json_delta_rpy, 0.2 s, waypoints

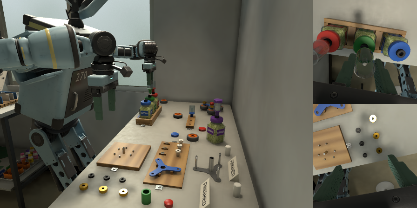R 388 -392 265, -1 1 -100, 0 -100 -1, 80. L 343 301 220, 0 0 -100, -6 -100 0, 33. Base. Camera 706 -1026 494, -23 93 -28, 97 24 0

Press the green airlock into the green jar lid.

{"right": {"position": {"x": 0.0, "y": -0.1, "z": 0.2}}, "left": {"rotation": {"roll": 0.0, "pitch": 0.2, "yaw": 0.2}, "grip": 0.21}, "base": {"forward": 0.2, "left": 0.1, "turn_left": 0.0}}
